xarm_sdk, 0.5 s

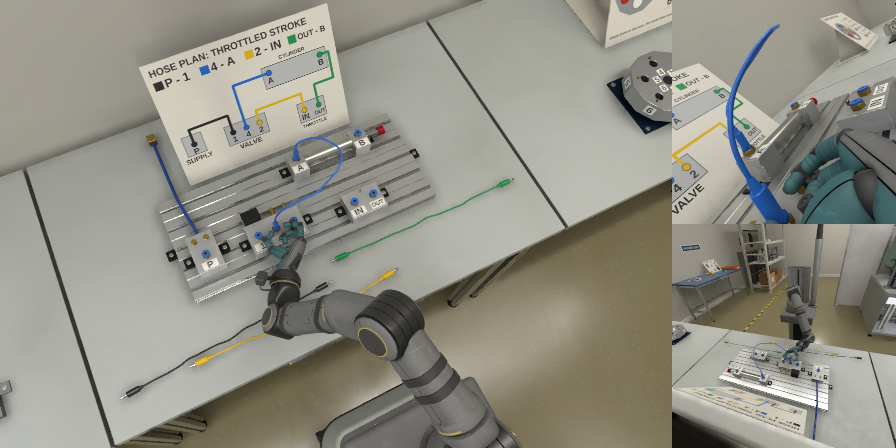R 633 116 916, 96 14 -23, 15 -99 2, 14, tips 15 20 90, 14 58 91, 5 36 62. Camera 191 247 2048, 32 -21 -92, -44 -89 4
arm.set_servo_cartesian([633.0, 115.6, 916.3, 174.9, -76.7, 13.6])
arm.set_gripper_position(150)
arm.move_thumb(14.6, 20.5, 90.5)
arm.move_index(14.1, 58.3, 91.3)
arm.move_middle(5.4, 36.4, 61.7)

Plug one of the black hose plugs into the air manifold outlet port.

arm.set_servo_cartesian([559.0, 123.3, 939.8, 170.2, -75.5, 18.7])
arm.set_gripper_position(152)
arm.move_thumb(14.9, 20.4, 89.9)
arm.move_index(13.9, 58.6, 91.6)
arm.move_middle(5.4, 36.5, 61.7)
